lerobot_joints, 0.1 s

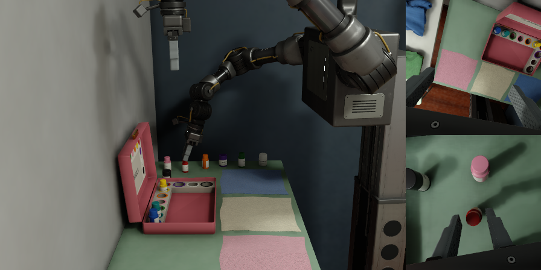R joints 74 51 -103 92 -47 -21 119, 566 -380 71, 34 4 -94, 9 -100 -1, 36. L joints 139 7 -142 64 -80 61 128, 587 236 557, 0 0 -100, 0 -100 0, 110. Torso joints 878. Camera 575 1427 723, -5 -95 -30, -100 6 -2
{"right_j1.pos": 73.6, "right_j2.pos": 51.5, "right_j3.pos": -102.9, "right_j4.pos": 92.1, "right_j5.pos": -46.6, "right_j6.pos": -21.3, "right_j7.pos": 119.5, "right_grip.pos": 33, "left_j1.pos": 139.3, "left_j2.pos": 7.0, "left_j3.pos": -141.8, "left_j4.pos": 63.9, "left_j5.pos": -80.5, "left_j6.pos": 61.2, "left_j7.pos": 128.3, "left_grip.pos": 100, "t1.pos": 878.1}

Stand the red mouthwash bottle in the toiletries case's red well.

{"right_j1.pos": 72.3, "right_j2.pos": 51.1, "right_j3.pos": -103.0, "right_j4.pos": 91.1, "right_j5.pos": -45.2, "right_j6.pos": -21.6, "right_j7.pos": 118.6, "right_grip.pos": 33, "left_j1.pos": 139.3, "left_j2.pos": 7.0, "left_j3.pos": -141.7, "left_j4.pos": 64.0, "left_j5.pos": -80.5, "left_j6.pos": 61.1, "left_j7.pos": 128.4, "left_grip.pos": 100, "t1.pos": 878.1}
